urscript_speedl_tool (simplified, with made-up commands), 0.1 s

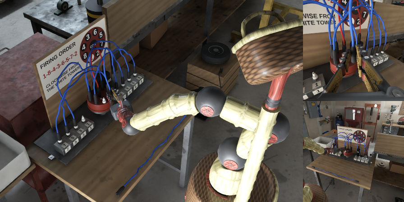R -199 1228 1295, -39 18 90, 90 -10 41, 16. Base. Camera 1440, 0 70 71, 100 0 0

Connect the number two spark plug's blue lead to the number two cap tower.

speedl(in_tool([-0.009, 0.019, 0.140, 0.34, 0.22, 0.22]), a=5)
rq_move(254)
set_base([0.000, 0.000, 0.00])
